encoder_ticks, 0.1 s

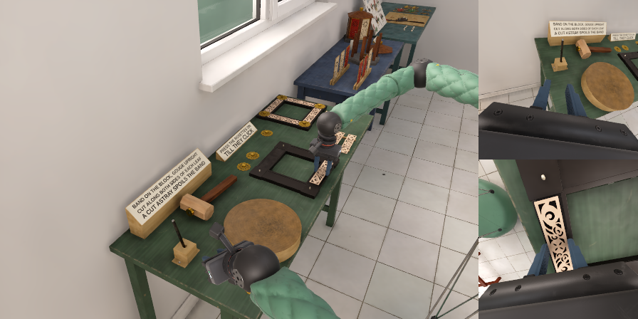R joints 80 47 -95 113 -101 81 -22, 693 -171 815, 0 0 -100, 100 -2 0, 36. L joints 36 89 -42 116 -94 33 1, 729 526 995, 71 -34 -61, -43 -90 0, 30. Torso joints 627. Base. Camera 375 1006 1688, 42 -71 -57, -86 -50 -1
2961,2583,970,3334,896,2974,1798,36,2460,3066,1574,3366,979,2420,2063,30,627,0,0,2048

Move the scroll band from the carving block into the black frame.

2961,2582,970,3333,895,2975,1799,34,2460,3067,1574,3367,976,2421,2069,30,627,0,0,2048
